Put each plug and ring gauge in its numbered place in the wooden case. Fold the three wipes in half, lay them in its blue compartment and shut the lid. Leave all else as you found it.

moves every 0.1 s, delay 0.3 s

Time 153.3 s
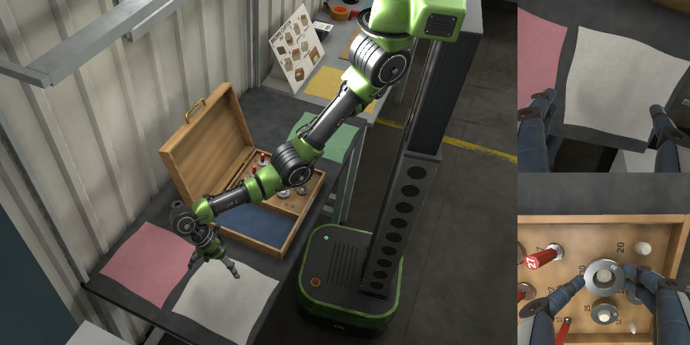C546 R531827558500600499593500463049t500466645i512534647m488532646e607759613 L463815446500600500596500471126t500575645i512426647m488426647e523739485

R501505500
R501505501
R501504501
hold
hold
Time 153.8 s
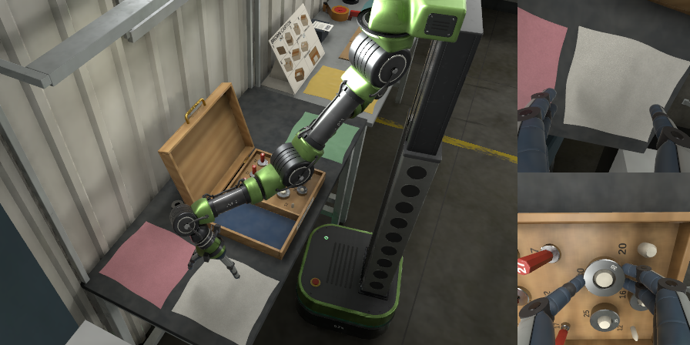C546 R531830558500600499593500463049t500466645i512534647m488532646e607759613 L463815446500600500596500471126t500575645i512426647m488426647e523739485

hold
R501499501
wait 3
Rt500508499i500493499m500494499
Rt500501500i500499500m500499500
Rt500499500i500501500m500501500
R501500500t500498500i500502500m500502500
Rt500497500i500503500m500504500
Rt500494500i500506500m500506500
Ri500505500
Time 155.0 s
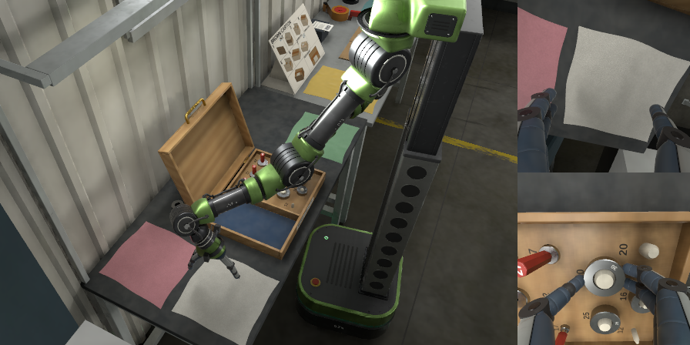C546 R531830558500600499593500463053t500465645i512535647m488534647e607759613 L463815446500600500596500471126t500575645i512426647m488426647e523739485

Ri500503500
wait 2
R501498501
R502496501
R502490501
R502482501
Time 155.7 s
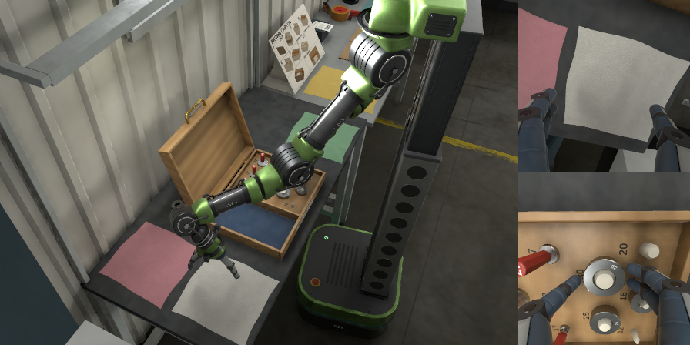C546 R531830557500600499593500463064t500459645i512540647m488540647e607759612 L463815446500600500596500471126t500575645i512426647m488426647e523739485

R501474500
R501469500
R501470500
R502476501
R502484501
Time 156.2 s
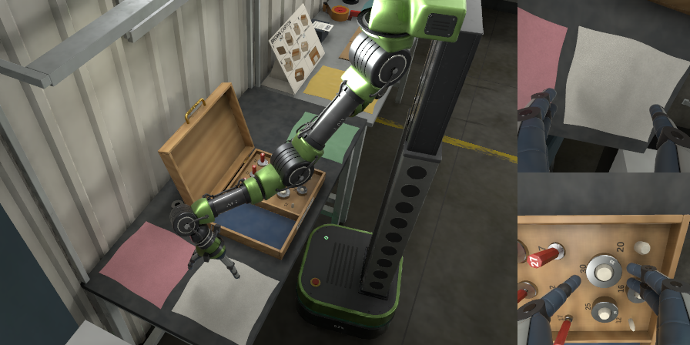C546 R531824558500600499593500463064t500459645i512540647m488540647e608759613 L463815446500600500596500471126t500575645i512426647m488426647e523739485

hold
R501496501
hold
hold
hold
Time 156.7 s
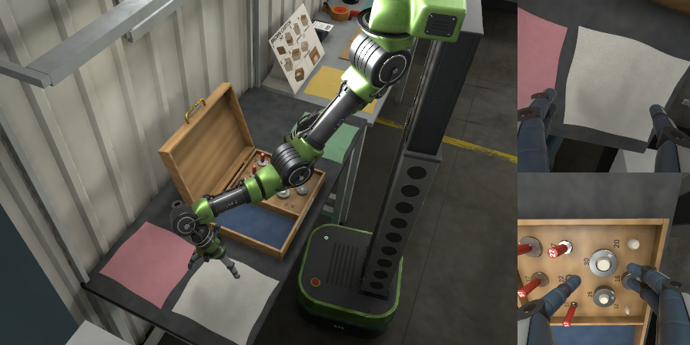C546 R531816558500600499593500463064t500459645i512540647m488540647e608759614 L463815446500600500596500471126t500575645i512426647m488426647e523739485

R502499503500502501500 L501499502500498501500t500493500i500507500m500507500
R503498507501504502500 L501500503500496502500t500488500i500512500m500512500
R506496513501508503500 L500502504499493505500t500488500i500512500m500512500
R508494519501512504500 L498504506499489507500t500489500i500511500m500511500
R510492525501516505500 L497505508499486509500t500489500i500511500m500511500
R512490529501518506500 L496506509499483510500t500489500i500511500m500511500
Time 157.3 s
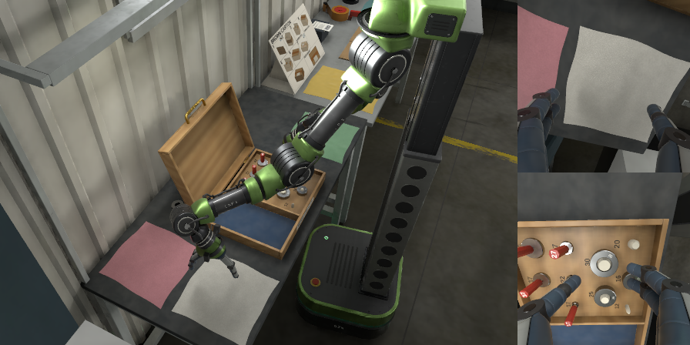C546 R531816558499600499592501461064t500459645i512540647m488540647e608759614 L462815446499600500596501473119t500569646i512433647m488433647e523739485

R512490532501520506500 L497507510499481511500t500489500i500511500m500511500
R513490532501520507500 L496507510499481511500t500489500i500511500m500511500
R512490532502521507500 L496508510499481511500t500489500i500511500m500511500
R513490532502521507500 L495508510499481512500t500489500i500511500m500511500
R512490532502521506500 L496507510499481511500t500494500i500506500m500506500
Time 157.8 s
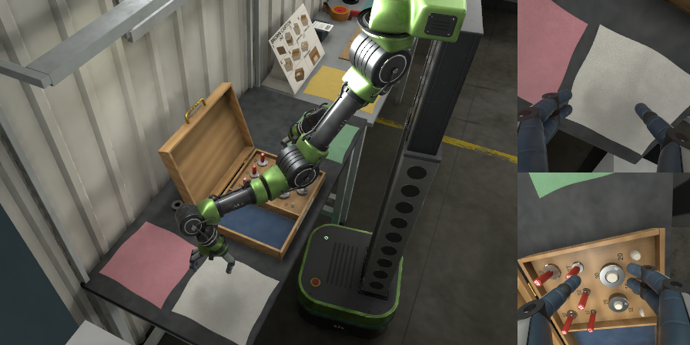C546 R535812570491600502579508439064t500459645i512540647m488540647e615759621 L460818449486599497599514496083t500551646i512451647m488451647e529744487

R512491531501520506500 L496506510500481510500t500492499i500506499m500506499
R510492530501519506500 L496505510500480507500t500497500i500503500m500503500
R509494528500518506500 L495503509501480505500t500493499i500505499m500505499
R507496526499517506500 L496500509502480501500t500483496i500514498m500514498
R506498525498516505500 L496498509503480498500t500495499i500504500m500504500
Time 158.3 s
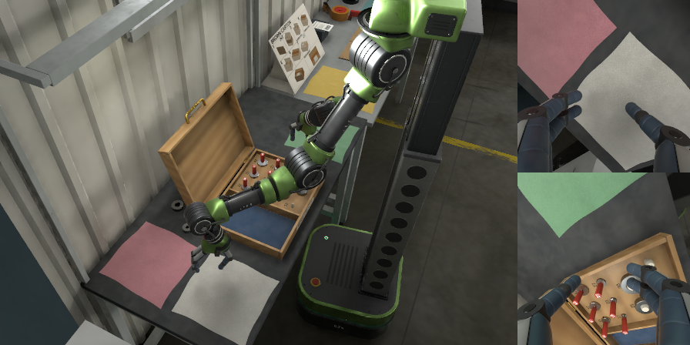C546 R539808582484598507559515421064t500459645i512540647m488540647e620758625 L458821453474596490594528520060t500539646i512462647m488462647e534747490

R505498524498516505500 L495496509503479496500t500504501i500499501m500499501
R505499524498516505500 L495496508504479495500t500509502
R504499523498515505500 L495495508504479495500
R505499523498515505500 L496496508504479495500
R505499523498515506500 L496495508504479495500
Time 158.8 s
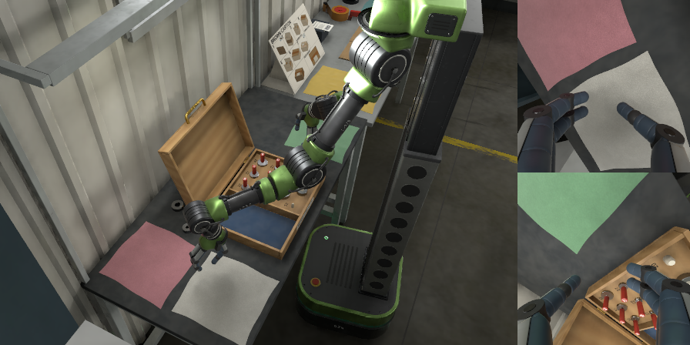C546 R542807593478597510536517408064t500459645i512540647m488540647e625757629 L456822456477596484583528547042t500529644i512470646m488470646e532746490

R504499523498515506500 L496496508504479495500
R504499523498515506500 L495495508504479495500
R505499523497515505500 L495496508505479495500
R505499523497516505500 L496496507505479495500
R505499523497516505500 L496496507504479495500
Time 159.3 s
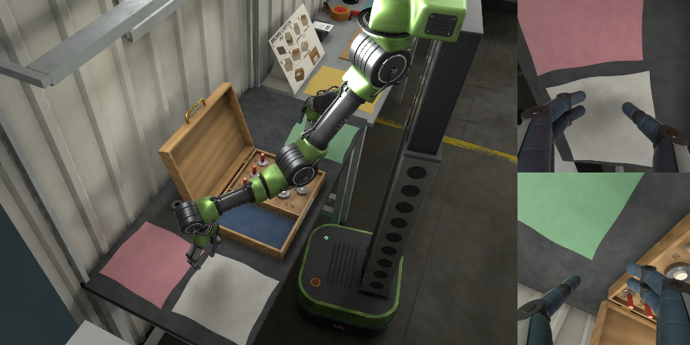C546 R543806602473595512513516402064t500459645i512540647m488540647e630756630 L453821459489598484566519572051t500535645i512467647m488467647e526742488

R505499523498515505500 L496496507504479495500
R504499522498515506500 L496495508504479495500
R504499523498515506500 L496496507504479495500
R504499523498515506500 L496495507504479495500
R505499523498515505500 L496496507504479495500
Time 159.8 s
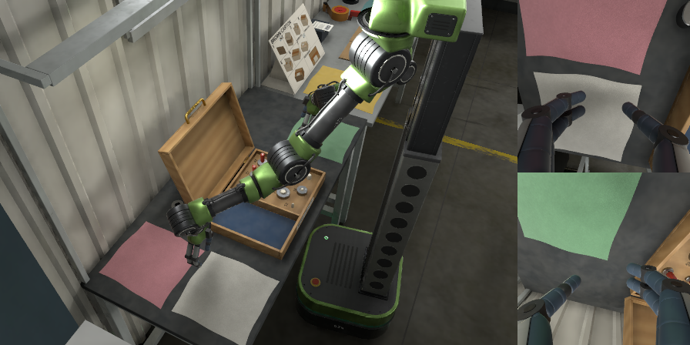C546 R544806613468594515487512401064t500459645i512540647m488540647e636754629 L451820463502599489539509592051t500535645i512467647m488467647e519736484

R505499523497515505500 L496496507504479495500
R505499523497516505500 L496496508504479495500
R504499522497515505500 L495496507504479495500
R504499521498514505500 L497496507504480496500
R504500518499512505500 L497496506503483497500
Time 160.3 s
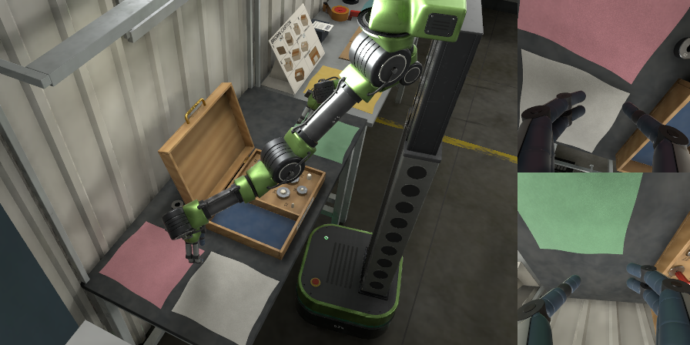C546 R545806622465592519468507406064t500459645i512540647m488540647e640753627 L449818466511599497513502599051t500535645i512467647m488467647e515732482

R504500514499510504500 L498497505502487498500
R503500510499507502500 L499497503502491498500
L500498502
hold
L501499501500499500500
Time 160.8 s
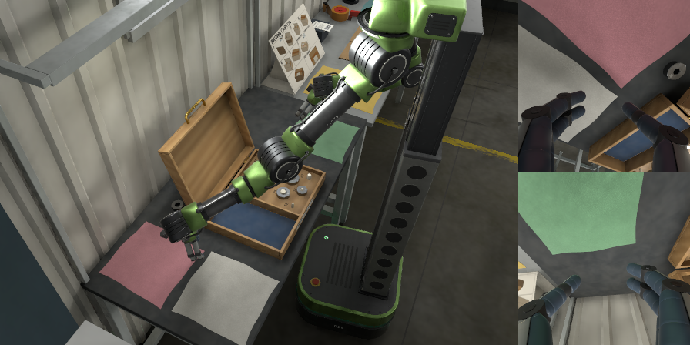C546 R547806630463590523449501414064t500459645i512540647m488540647e642753623 L447817468517598505486497599051t500535645i512467647m488467647e513730481

hold
hold
hold
L502499501
hold
R502499502 L502499501 B500501500
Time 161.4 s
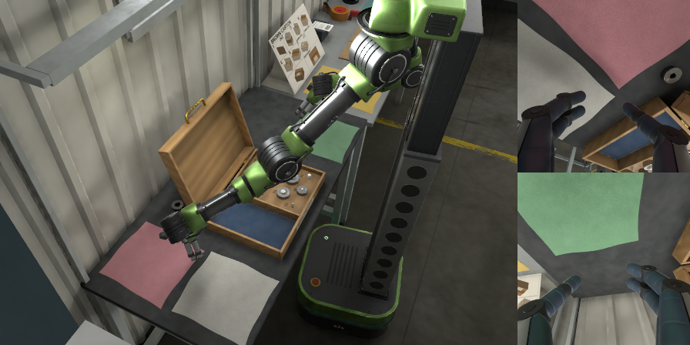C546 R547806631463590524447500415064t500459645i512540647m488540647e642753622 L447817469518598507481496598051t500535645i512467647m488467647e513729480

R502499503 L503499502 B501502499
R503500504 L505499503 B501504499
R503500505 L506499504 B501506499
R504500506 L507499505 B502507498
R505499507500499501500 L508499506500499500500 B502508497
R505499510 L509499508 B502510497
R507499511 L511499509 B503511497
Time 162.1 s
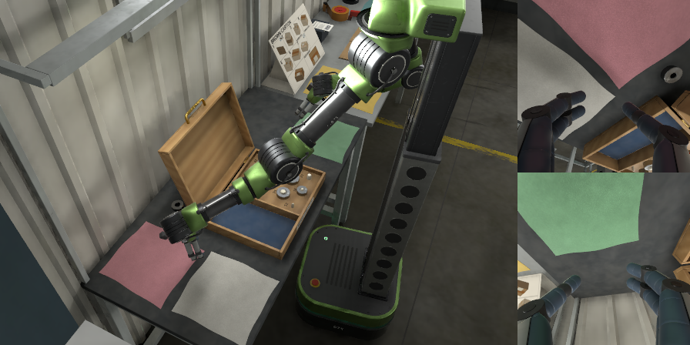C546 R547806631463590524446500416064t500459645i512540647m488540647e643753620 L447817469518598507481497598051t500535645i512467647m488467647e514731480

R507500512500499500500 L512499509500499500500 B503512497
R507500513 L513500509 B503513497
R508500514 L513499510500499500500 B504514496
R509499514501499500500 L514499511 B504514496
R509500515 L514499512500499500500 B504515496
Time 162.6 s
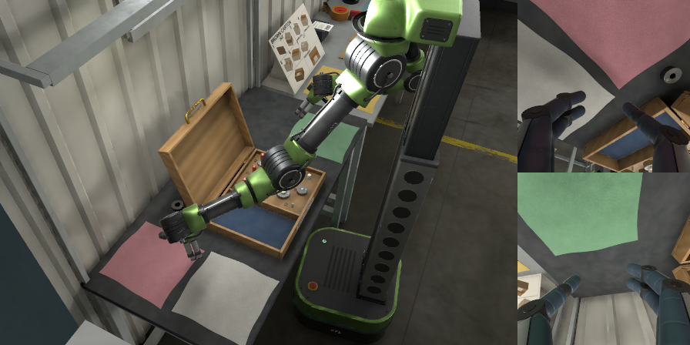C546 R547806631463590523446500416064t500459645i512540647m488540647e644751612 L447817469518598507481497598051t500535645i512467647m488467647e516737479

R509500515500499500500 L515499512500499500500 B504516496
R509500516500499500500 L515499512 B504516495
R509499515 L515500512500499500500 B504516495
R509499516500499500500 L515499512 B504516496
R509500516500499501500 L515499512500499500500 B504515496
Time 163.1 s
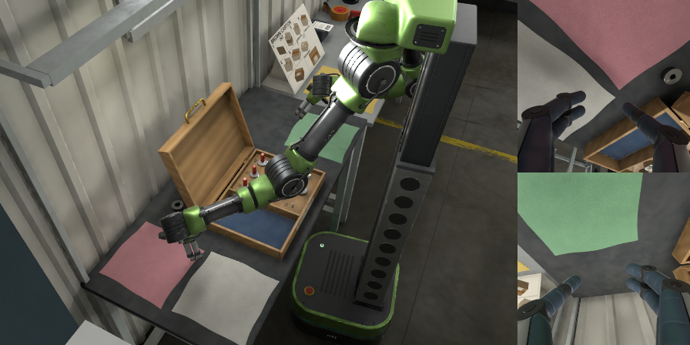C546 R546806631463590524446500416064t500459645i512540647m488540647e644750599 L446817468518598507481497598051t500535645i512467647m488467647e518744478

R509500515 L515499512500499500500 B504515496
R509500515501499500500 L515499512 B503514496
R508500514501499500500 L514499511500499500500 B503514496
R508500513 L513499510 B503513496
R508500512500499500500 L512499509500499500500 B503512497
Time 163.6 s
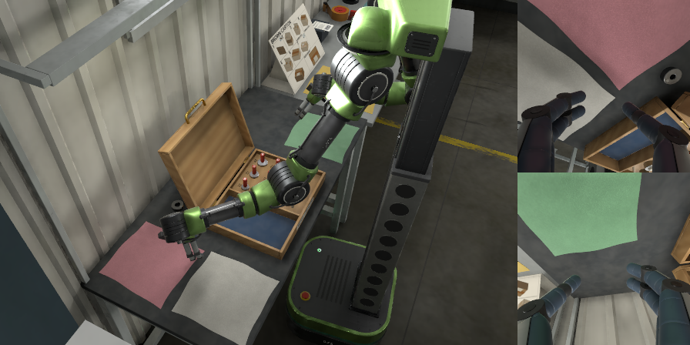C546 R546806630463590523446500416064t500459645i512540647m488540647e641748581 L446817468518598507482497598051t500535645i512467647m488467647e521750475

R507499511 L510499508500499500500 B503510497
R506499511 L510499508 B503509497
R505500510 L509499508500499500500 B502508498
R505500508 L507499506 B501507499
R505500506500499501500 L507499504 B501505499
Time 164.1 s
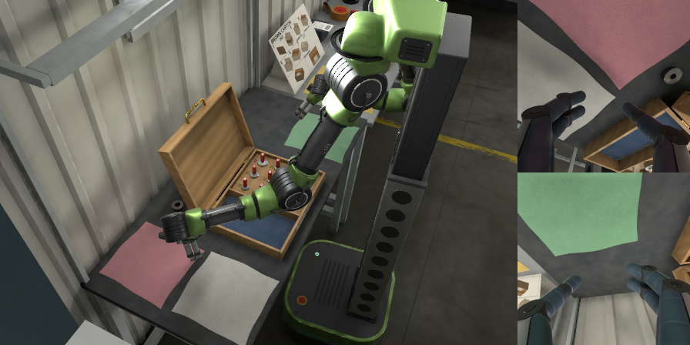C546 R547806631463590524446500416064t500459645i512540647m488540647e637748569 L446817469518598507482497598051t500535645i512467647m488467647e522752473

L505499503 B501503499
hold
R501500502500500500500
R501500502
hold
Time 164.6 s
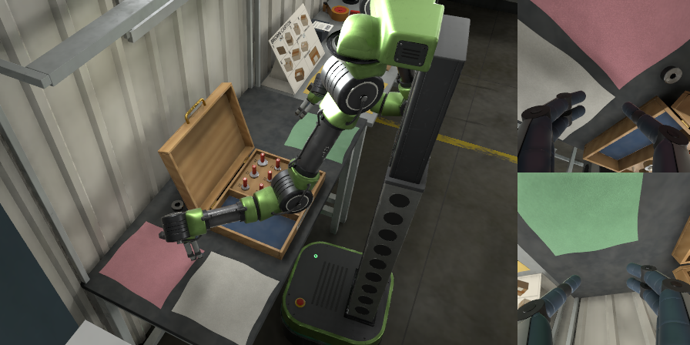C546 R547806631463590524447500415064t500459645i512540647m488540647e635747563 L447817469518598507482497598051t500535645i512467647m488467647e522753472

hold
hold
R498500503499500499500
R493501507499501498500
R485503515497501497500
